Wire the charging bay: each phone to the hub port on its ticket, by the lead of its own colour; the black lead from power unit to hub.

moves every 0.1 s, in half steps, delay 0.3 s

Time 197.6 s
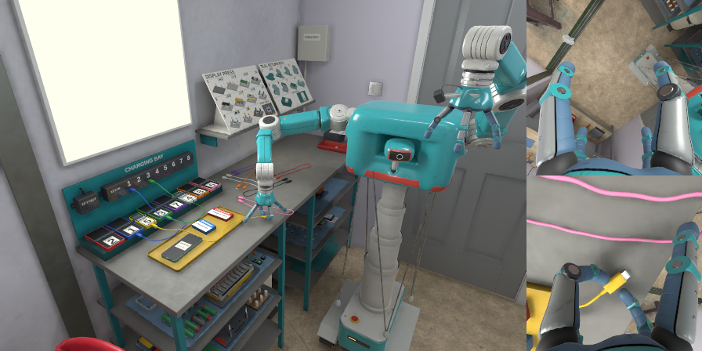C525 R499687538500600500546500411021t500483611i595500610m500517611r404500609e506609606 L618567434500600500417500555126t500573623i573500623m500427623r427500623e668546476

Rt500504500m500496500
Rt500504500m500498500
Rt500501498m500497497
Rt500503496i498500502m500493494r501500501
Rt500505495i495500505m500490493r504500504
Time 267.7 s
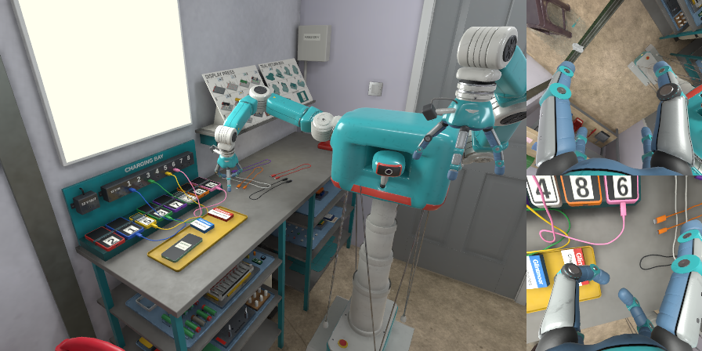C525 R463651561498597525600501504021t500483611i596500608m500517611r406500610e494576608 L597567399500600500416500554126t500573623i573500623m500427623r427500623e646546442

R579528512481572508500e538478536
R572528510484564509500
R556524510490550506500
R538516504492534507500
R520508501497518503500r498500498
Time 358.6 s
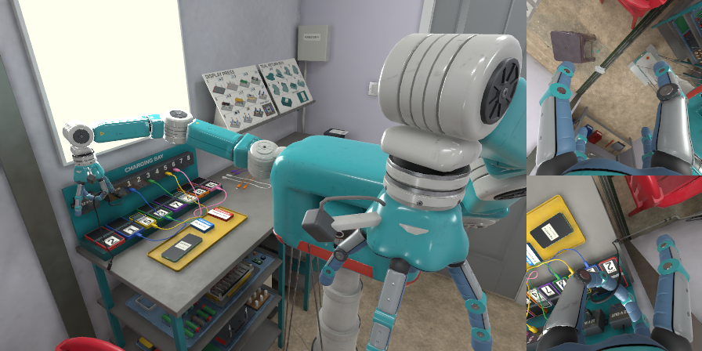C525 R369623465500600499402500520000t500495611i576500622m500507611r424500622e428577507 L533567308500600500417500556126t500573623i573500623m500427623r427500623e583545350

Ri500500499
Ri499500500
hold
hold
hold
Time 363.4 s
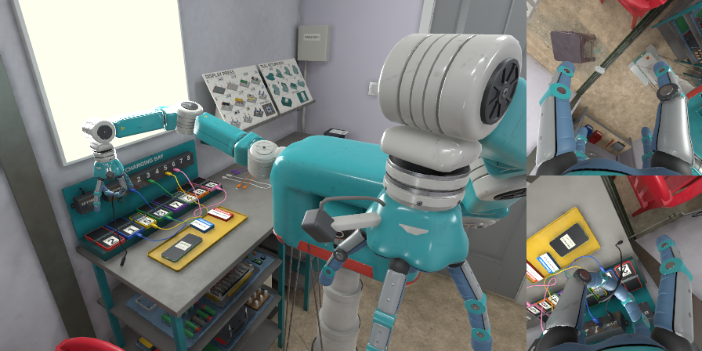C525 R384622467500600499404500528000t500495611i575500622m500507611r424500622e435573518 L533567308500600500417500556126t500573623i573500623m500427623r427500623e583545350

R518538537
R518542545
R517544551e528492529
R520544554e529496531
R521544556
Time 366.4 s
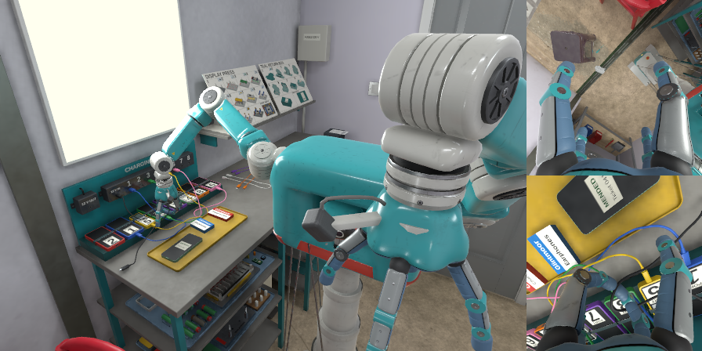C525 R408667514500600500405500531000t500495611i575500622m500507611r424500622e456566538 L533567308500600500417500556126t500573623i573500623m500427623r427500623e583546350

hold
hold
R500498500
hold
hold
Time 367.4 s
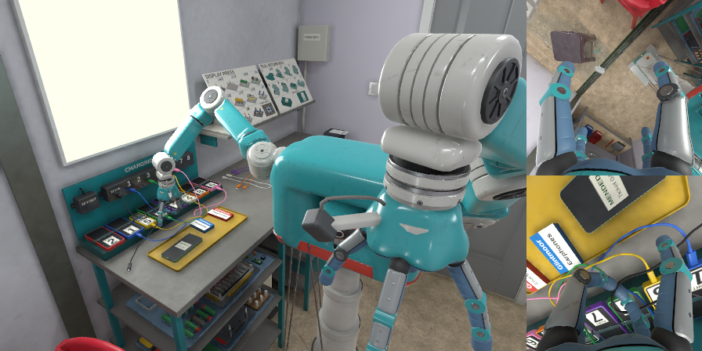C525 R409667515500600500405500531000t500495611i576500622m500507611r424500622e457565538 L533567308500600500417500556126t500573623i573500623m500427623r427500623e583546350

Rt500488501i510500492m500514502r490500492
Rt500496500
Rm500502500
Ri503500497
hold
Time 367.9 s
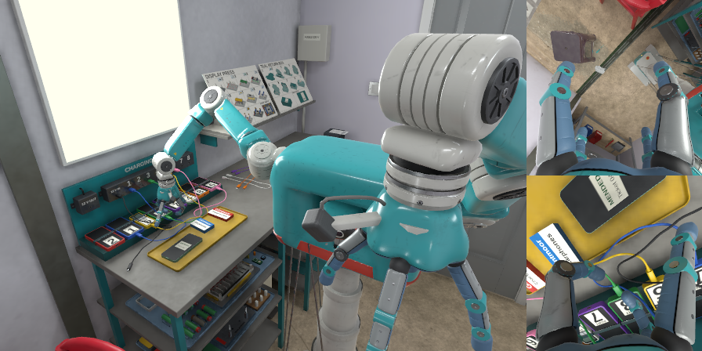C525 R409667515500600500405500531036t500475611i594500611m500524611r407500611e457565538 L533567308500600500417500556126t500573623i573500623m500427623r427500623e583546350

hold
R501500502
R501502502
hold
R500502500
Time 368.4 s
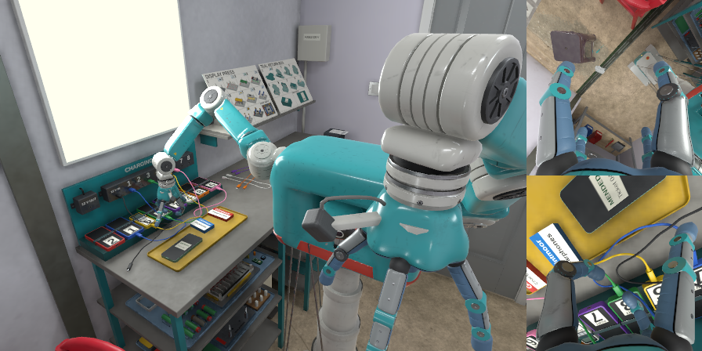C525 R409667515500600500405500531037t500475611i594500611m500525611r404500609e457565538 L533567308500600500417500556126t500573623i573500623m500427623r427500623e583546350

hold
R503498500
R506488500
R509480498
R510474494501500502500
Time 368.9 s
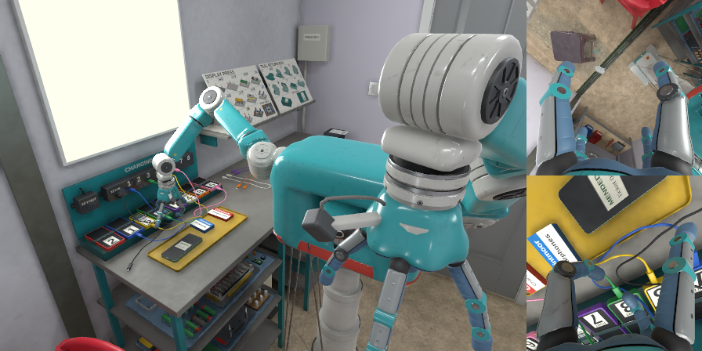C525 R409668515500600500405500531037t500475611i594500611m500525611r404500609e457566538 L533567308500600500417500556126t500573623i573500623m500427623r427500623e583546350

R512470492
R510474494
R507482496
R504490499
hold
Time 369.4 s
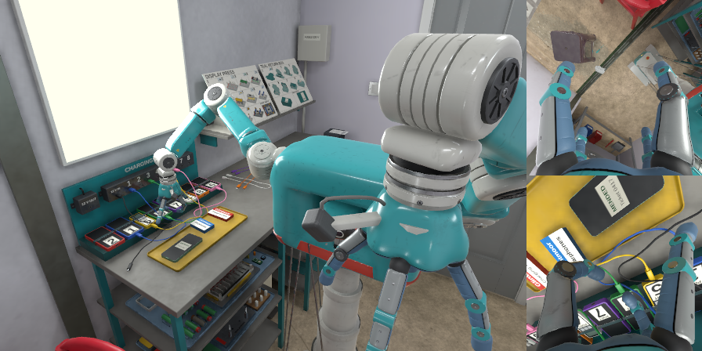C525 R411663513499600500405499531037t500475611i594500611m500525611r404500609e460563539 L533567308500600500417500556126t500573623i573500623m500427623r427500623e583546350

hold
R491502484499496498500t500504500i503500497m500496500
R480508464499492498500t500505500m500495500
R466514442500488500500t500505500
R456518424500484500500t500504500m500495500 L500498500
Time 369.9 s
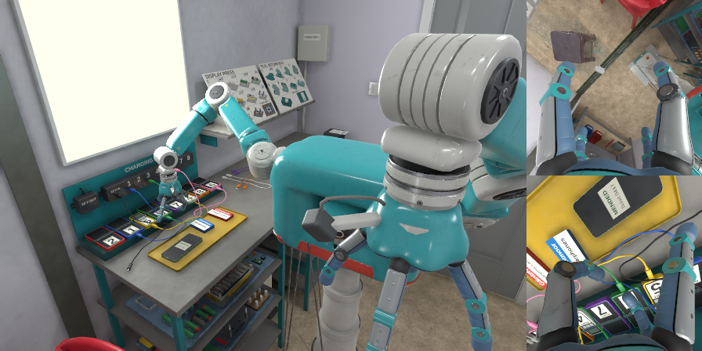C525 R412661513499600500405499531036t500475611i594500611m500525611r404500609e462563540 L533567308500600500417500556126t500573623i573500623m500427623r427500623e583546350

R448520412500480500500t500503500m500496500
R445520405500480500500t500499500i503500497m500499500
R443520404500480500500t500502498i502500498m500495497r501500501
R445522405500478500500t500502500i503500497m500499500r499500500
R449522410500480500500t500503499i503500498m500496498r501500501
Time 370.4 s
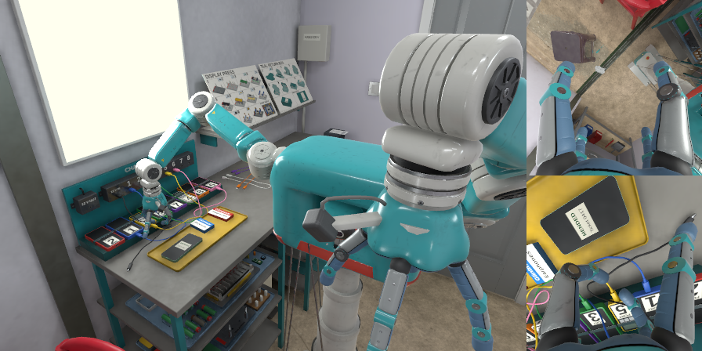C525 R400666493500600500401500517023t500482611i593500611m500518611r404500609e447569532 L533567308500600500417500556126t500573623i573500623m500427623r427500623e583546350

R455522420498482501500t500505497i501500500m500492496r505500504
R466520439498486501500t500500501i503500497m500501501r500500499e466528445
R477514461500492500500r498500498
R489506481t500498502i503500497r495500495
hold
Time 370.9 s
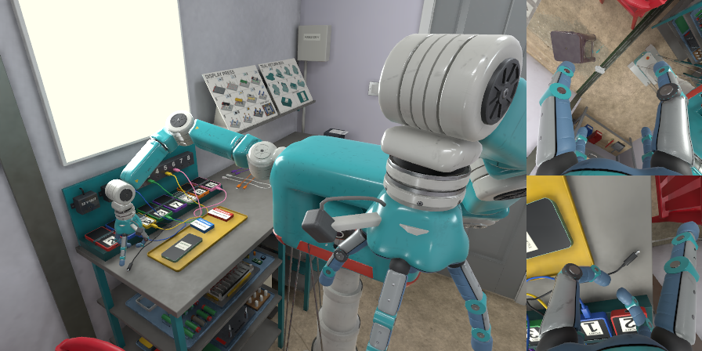C525 R387673469501600500400501498013t500485609i594500611m500512608r409500613e430581514 L533567308500600500417500556126t500573623i573500623m500427623r427500623e583546350

hold
hold
hold
hold
R502516499
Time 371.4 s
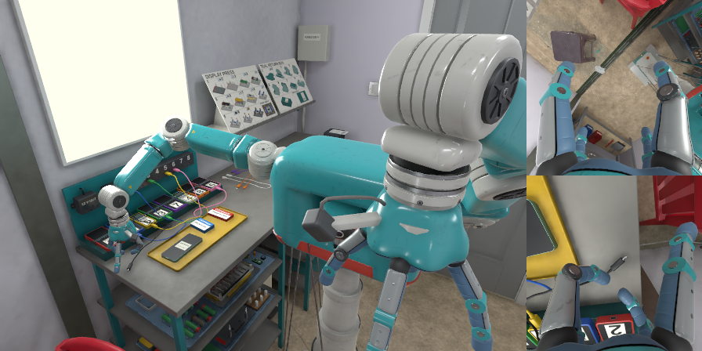C525 R384675465501600500400501496020t500484611i594500611m500517611r408500612e427584508 L533567308500600500417500556126t500573623i573500623m500427623r427500623e583546350

R499534496500500503500
R499544496
R499544496
R500538497500502500500
R502528499
R501516502
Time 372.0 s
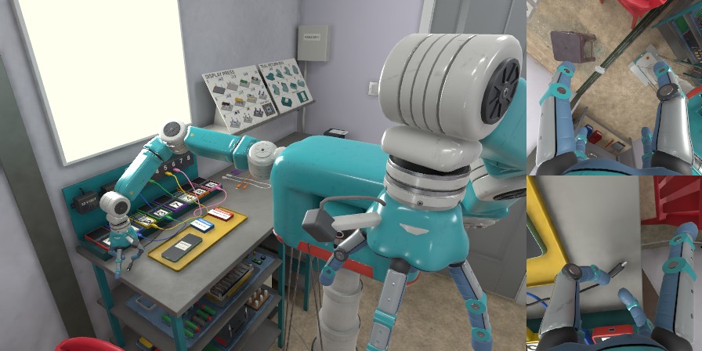C525 R384682464500600500400500496020t500484611i594500611m500517611r408500612e426587506 L533567308500600500417500556126t500573623i573500623m500427623r427500623e583546350

R500508500
hold
Rr496500496
hold
Rr495500495
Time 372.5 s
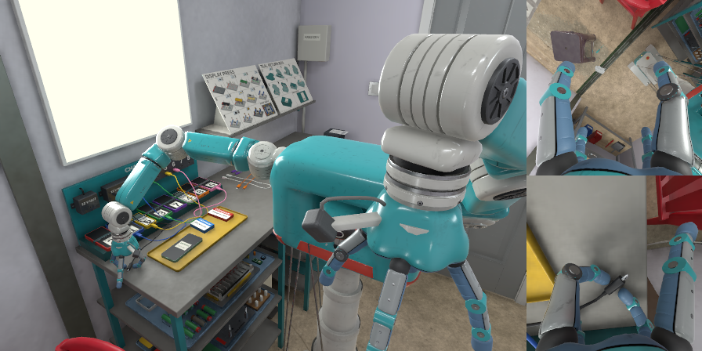C525 R384689463500600500400500497020t500484611i594500611m500517611r408500612e424591503 L533567308500600500417500556126t500573623i573500623m500427623r427500623e583546350

hold
R501500502r495500495
Rr498500498
Rt500499501
Rm500500501
Rr497500497
hold
Rr496500496
Rr498500498
R501498502t500503501m500496501r497500497
R501496502t500504500m500495500
R501494502t500505500m500495500
Rt500505500m500494500
Rt500505500i502500498m500495500
Rt500500499m500499499
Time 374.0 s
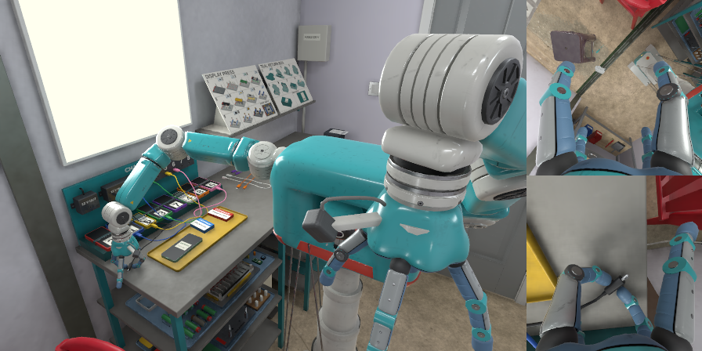C525 R384689463500600500400500497013t500486611i594500611m500513611r407500612e425591503 L533567308500600500417500556126t500573623i573500623m500427623r427500623e583546350

Rt500502497m500495495r497500497
Rt500504496i499500500m500491493r499500500
Rt500506496i497500503m500490493r503500502
Ri495500504m500491494r505500503
Ri496500503r505500504
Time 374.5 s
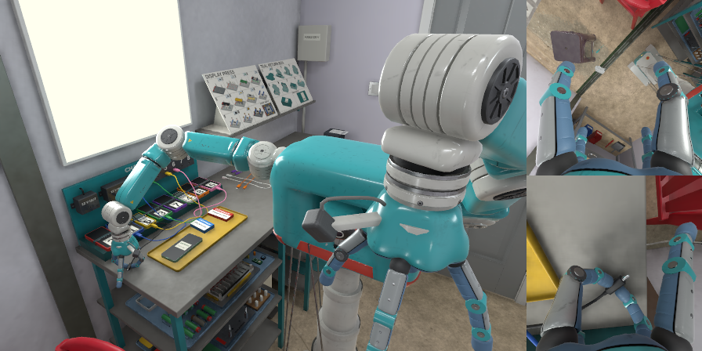C525 R384688463500600500400500497008t500489611i593500611m500510611r408500612e425590503 L533567308500600500417500556126t500573623i573500623m500427623r427500623e583546350

Ri496500503r506500504
hold
Rt500504497m500494496r503500502
Rt500501499i501500500m500498499r500500501
Rt500499500i502500499m500501500r499500500
Rt500498500m500502500r499500499
Rt500497500m500503500r499500499
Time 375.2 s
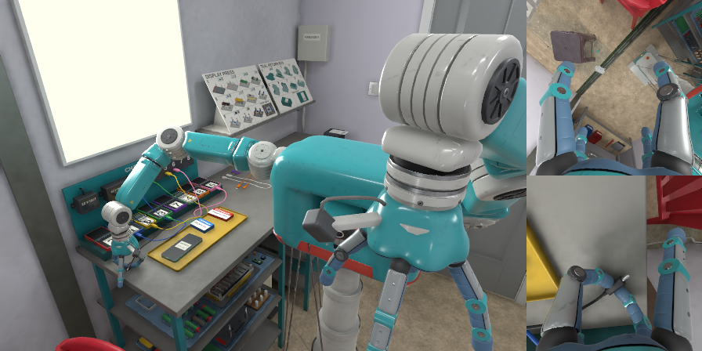C525 R384688464500600501400500497007t500490610i586500617m500510610r412500615e425590503 L533567308500600500417500556126t500573623i573500623m500427623r427500623e583546350

hold
hold
Rr501500500
Rr501500501
Rr501500501
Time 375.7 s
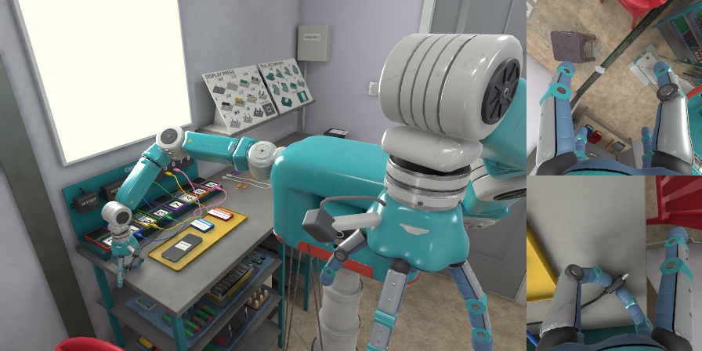C525 R384688463500600500400500497013t500486611i588500616m500513611r410500614e425590503 L533567308500600500417500556126t500573623i573500623m500427623r427500623e583546350

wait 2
R501496502
hold
R500494500
hold
Ri502500499m500501500r499500499
Ri505500496r496500497
R501498502t500499500i505500496m500502500r494500495
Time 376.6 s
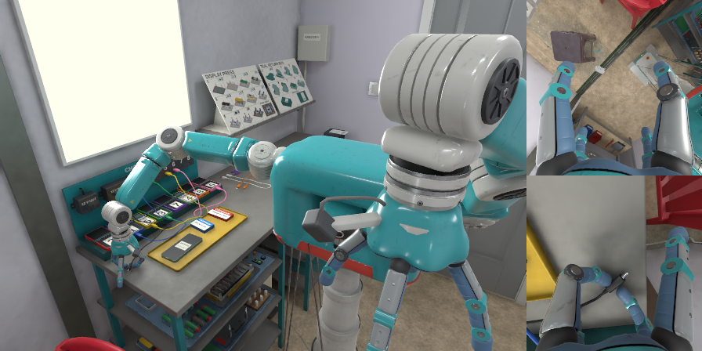C525 R384688463500600500400500497014t500486611i588500615m500513611r411500614e425590504 L533567308500600500417500556126t500573623i573500623m500427623r427500623e583546350

Rt500504500i507500494m500496500r494500495
Rm500495500
Rt500505500
Rt500504500m500495500
Rt500500499m500498498
Rt500502497i499500500m500494495r501500501
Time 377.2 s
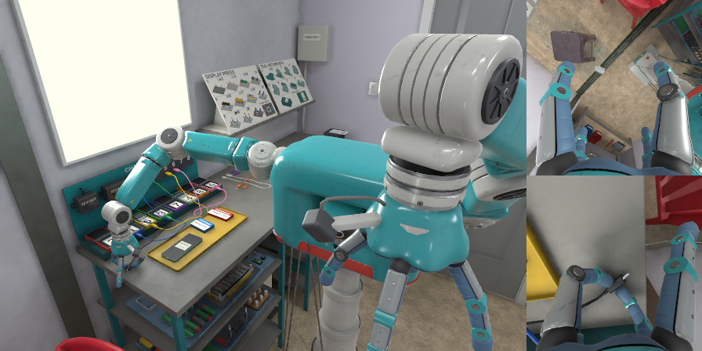C525 R384688463500600500400500497009t500489611i595500610m500511611r405500610e425590504 L533567308500600500417500556126t500573623i573500623m500427623r427500623e583546350

Rt500504496i496500503m500490492r504500503
Rt500506496i494500505r507500505
Rt500505497i495500504
Ri496500503r505500504
Rr506500504
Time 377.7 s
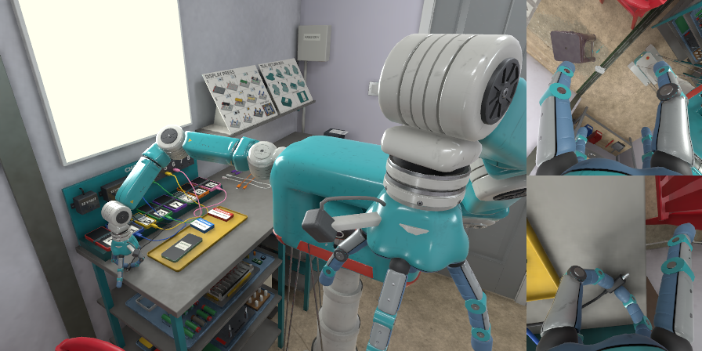C525 R384688463500600500400500497007t500490610i591500613m500510611r407500611e425590504 L533567308500600500417500556126t500573623i573500623m500427623r427500623e583546350

hold
Ri498500501r506500504
hold
Rr506500503
R500496500i497500502r505500503
R500488500
R501478502498502501500i497500502r506500503
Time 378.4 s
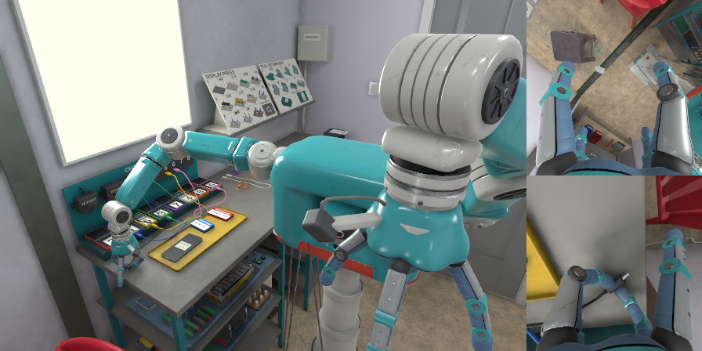C525 R384688463500600501400500497007t500490610i584500618m500510611r415500617e425590504 L533567308500600500417500556126t500573623i573500623m500427623r427500623e583546350

R504462505498510501500
R507446505500520500500i500500499
R512434508499538498500t500504498i501500499r503500501
R515430511497554500500i499500500
R518432518494564502500i496500502r502500501
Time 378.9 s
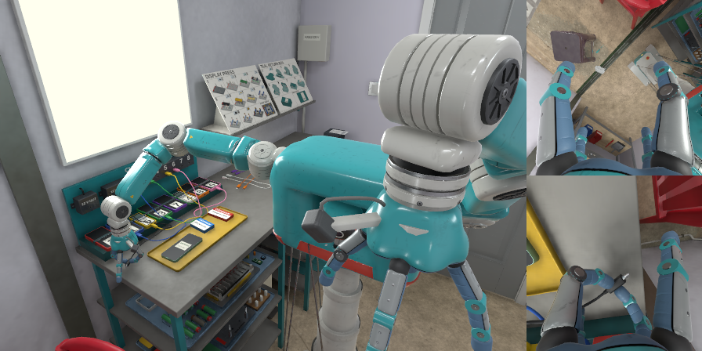C525 R384682464499600500400499502007t500490610i581500620m500510611r422500621e426588506 L533567308500600500417500556126t500573623i573500623m500427623r427500623e583546350

R522436523488570505500
R526442530482572510500
R530450535479570515500t500505498i497500501m500490493
R530456538479568521500
R528458539480568525500t500505497i498500501e569468562
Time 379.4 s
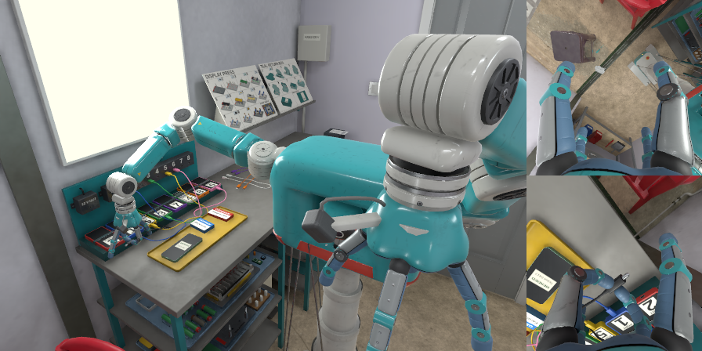C525 R389664468495600494417499555007t500490610i578500621m500510611r424500622e433578517 L533567308500600500417500556126t500573623i573500623m500427623r427500623e583546350

R524458543482570531500e568472555
R519458547485568534500e563474543
R506460553489566539500e553478531
R494462561495564544500e538492523
R484462564499560545500e520502514
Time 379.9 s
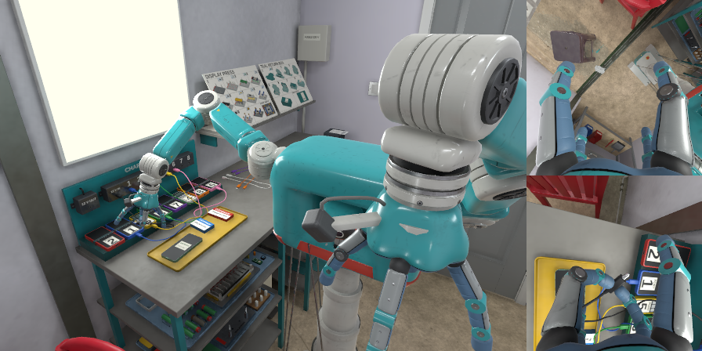C525 R395652478464593488467500594006t500490610i576500622m500510611r425500622e450568534 L533567308500600500417500556126t500573623i573500623m500427623r427500623e583546350

R475462566504560547500e501506504
R468466570509554547500
R461468568515548548500
R449474570518538545500
R441478569519528544500
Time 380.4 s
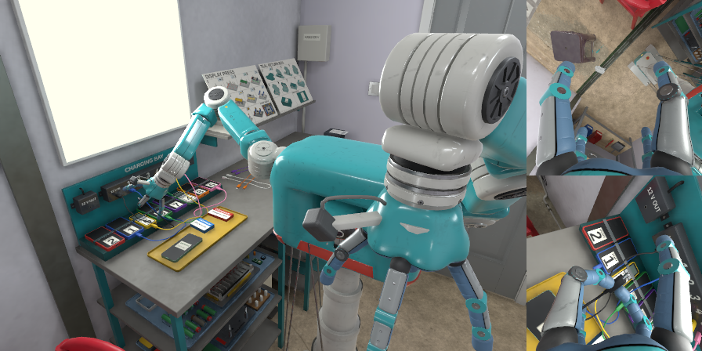C525 R391642496430569517524500597006t500490610i575500622m500510611r425500622e459566540 L533567308500600500417500556126t500573623i573500623m500427623r427500623e583545350

R440482568521520543500
R443486562521516537500
R454488548518512527500e464506468
R469492532512508516500e471496467
R486496517505504509500e483498480
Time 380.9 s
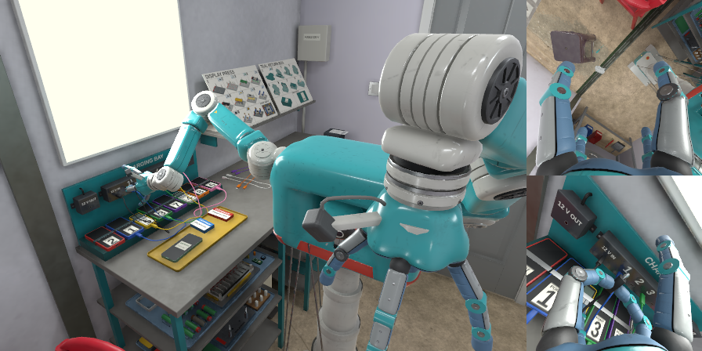C525 R376636515418531548551501586006t500490610i575500622m500510611r425500622e450569534 L533567308500600500417500556126t500573623i573500623m500427623r427500623e583546350

R497498505501500504500e492500491
hold
hold
hold
Rt500505497i506500497r494500497
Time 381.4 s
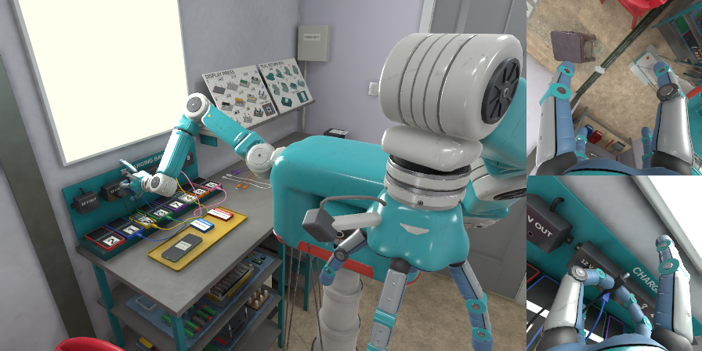C525 R370634521417517554555501584006t500490610i575500622m500510611r425500622e444569528 L533567308500600500417500556126t500573623i573500623m500427623r427500623e583546350

hold
Ri506500497r494500497
Ri506500496r494500496
Ri506500496r494500496
Ri506500496r494500496
Ri506500496r494500496
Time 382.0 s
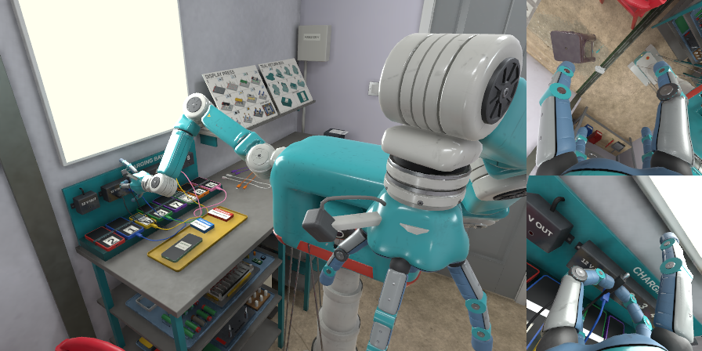C525 R370634521417517554555501584006t500491610i581500620m500510612r420500619e444569528 L533567308500600500417500556126t500573623i573500623m500427623r427500623e583546350

Ri506500496r494500496
hold
hold
hold
R498498504
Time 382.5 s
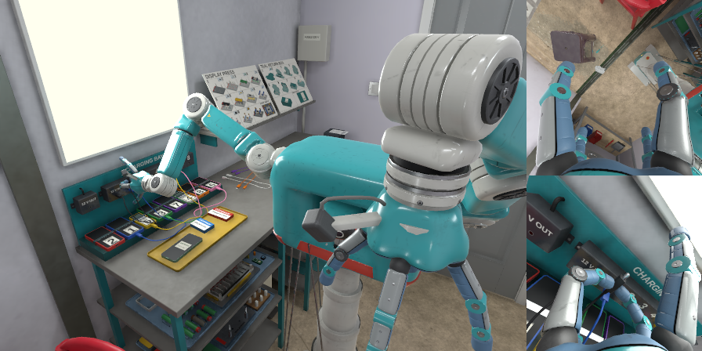C525 R370634521417517554555501584006t500491610i589500614m500510612r411500614e444569528 L533567308500600500417500556126t500573623i573500623m500427623r427500623e583546350

R489500509503500503500
R479504515504500505500e484502482
R471506522505500506500e480504477
R470506523505502506500e480508477
R473504521504500507500e482510479
R477502520505500506500e486510483
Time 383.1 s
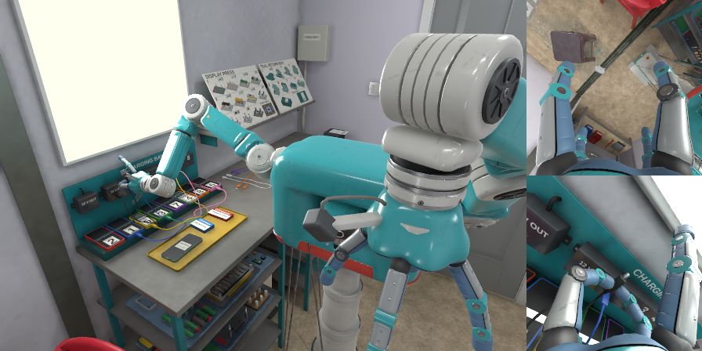C525 R367635523417515554554500584006t500491610i591500613m500510612r409500612e442569526 L533567308500600500417500556126t500573623i573500623m500427623r427500623e583546350

R482500516505500506500e488512489
R483500514e492510494
R485500516501500502500e495508497
R486502515e496508498
R489504509e496510498
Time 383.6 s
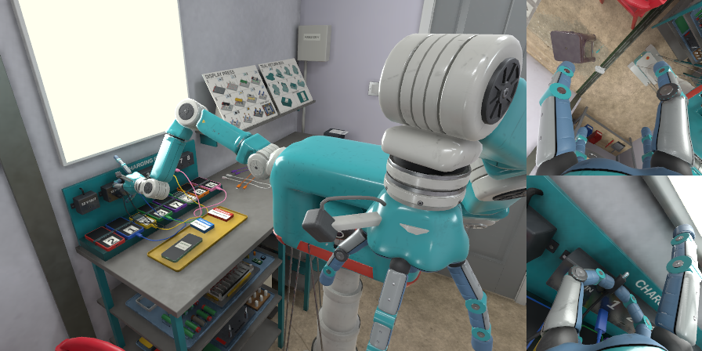C525 R360636527417507555555500584006t500491610i591500613m500510611r409500612e438572521 L533567308500600500417500556126t500573623i573500623m500427623r427500623e583546350

R494504505e497508500
R498504504e497508500
R500504503e498506501
Re498506501
hold
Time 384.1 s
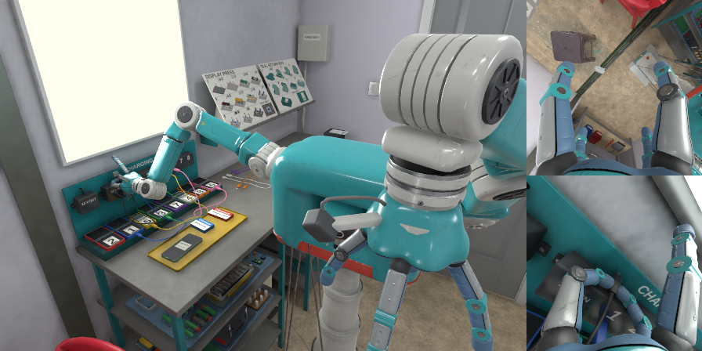C525 R356637530417506555555500584006t500490611i591500613m500510611r409500612e437573521 L533567308500600500417500556126t500573623i573500623m500427623r427500623e583546350

hold
R500502503500500500500t500502499i504500496m500496498r495500497
Rt500507495i501500499m500488492r499500500
Rt500512491i496500503m500482485r504500503
R501502502t500513490m500480483r505500504
R506500495499500498500i495500504r505500504
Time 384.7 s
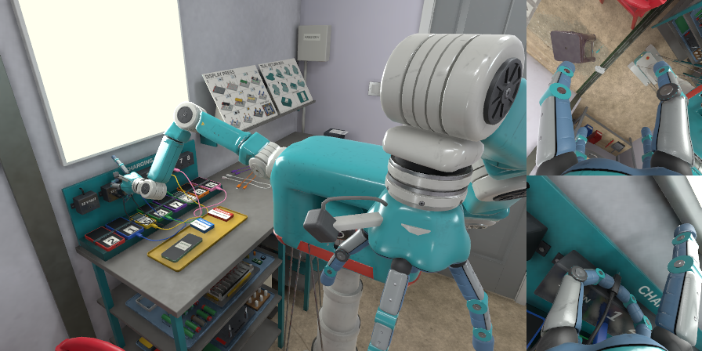C525 R356637530416506555555500584006t500490611i593500611m500510611r407500611e437574521 L533567308500600500417500556126t500573623i573500623m500427623r427500623e583546350

R510498487500500494500i494500504r506500504
R514498467500500487500i494500504
R515500450499500477500i494500503r505500503
R512502440498502473500i494500503r505500503
R505506435499502472500i494500503r506500503
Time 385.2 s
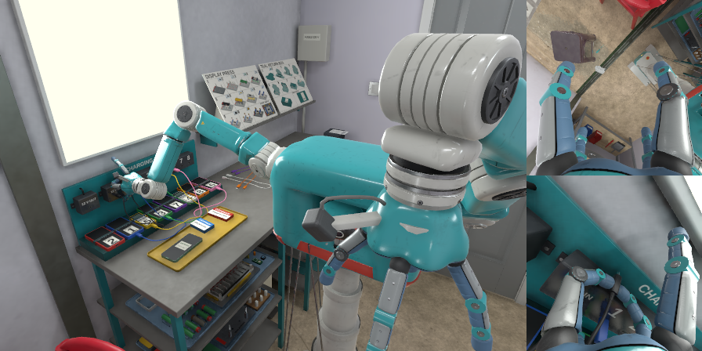C525 R357637528417508555555498584006t500491611i586500616m500510611r413500616e437573520 L533567308500600500417500556126t500573623i573500623m500427623r427500623e583546350

R492512433499502474500
R479516436499504477500i496500502r504500502
R471520438499504477500i497500502r504500502
R468520441500502479500
R469522442500502482500
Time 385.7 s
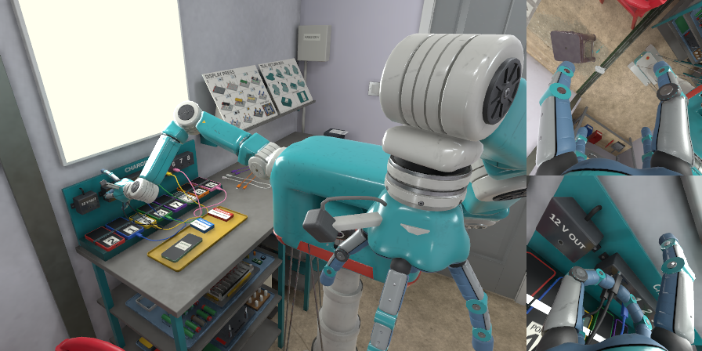C525 R358640510422529556554486583006t500491611i578500620m500510611r421500620e436574520 L533567308500600500417500556126t500573623i573500623m500427623r427500623e583546350

R473524450500502484500
R481524469501500489500
R490520488
R496510498
hold
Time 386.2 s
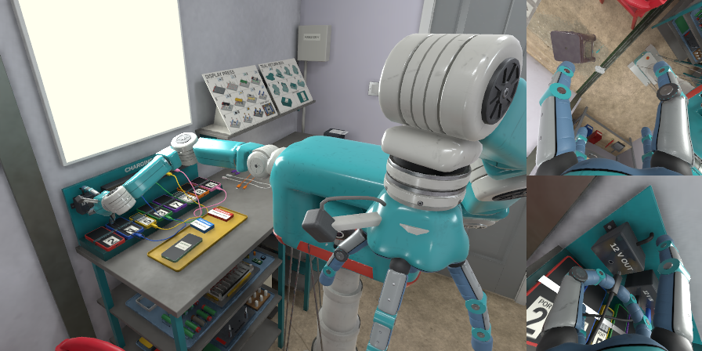C525 R350647495430542558554477581006t500491611i576500622m500510611r424500622e431602520 L533567308500600500417500556126t500573623i573500623m500427623r427500623e583546350

R501498502
hold
hold
R493498504501500502500
R487500506503500503500
R485500507
